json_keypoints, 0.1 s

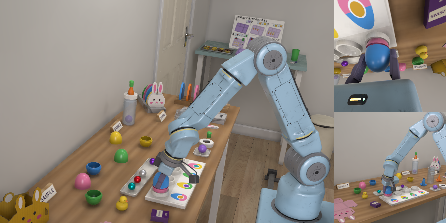R 495 201 61, 29 -1 -96, 2 100 0, 52. Base. Camera 210 1391 750, 22 -91 -34, -96 -27 10
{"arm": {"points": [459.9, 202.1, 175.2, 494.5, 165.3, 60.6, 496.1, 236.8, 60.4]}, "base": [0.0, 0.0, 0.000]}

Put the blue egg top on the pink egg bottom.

{"arm": {"points": [459.3, 201.8, 173.0, 493.8, 162.4, 58.5, 495.5, 238.9, 58.2]}, "base": [0.0, -0.2, 0.000]}
